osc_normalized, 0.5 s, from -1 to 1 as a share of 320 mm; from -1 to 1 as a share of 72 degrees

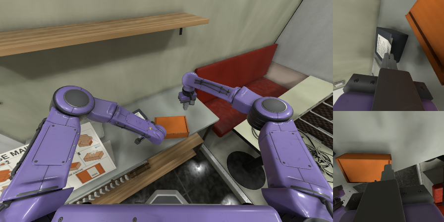R 612 -120 148, 0 0 -100, 28 -96 0, 0. L 524 159 90, 65 54 -53, -41 -34 -85, 2. Base. Camera 124 -1 682, 65 0 -76, 0 -100 0

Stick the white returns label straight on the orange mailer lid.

[-0.001, 0.000, -0.001, 0.000, 0.000, 0.000, 0.99, 0.005, 0.001, 0.065, 0.000, 0.000, 0.000, 1.00, 0.000, 0.000, 0.000]
